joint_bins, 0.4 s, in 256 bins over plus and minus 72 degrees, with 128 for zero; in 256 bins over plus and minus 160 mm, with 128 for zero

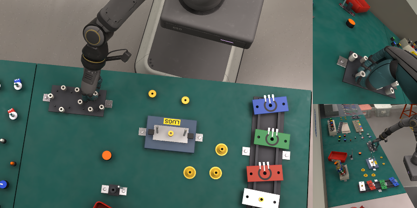R joints 21 16 -18 119 73 27 -88, 453 -212 22, 8 6 -100, 98 -18 7, 7, tips 12 29 104, 18 48 105, 4 49 104. Torso joints 430. Base. Camera 703 50 1344, -20 -6 -98, -27 96 -1

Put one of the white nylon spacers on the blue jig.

111 109 125 132 88 123 176 0 128 129 128 128 128 128 128 128 128 128 128 128 128
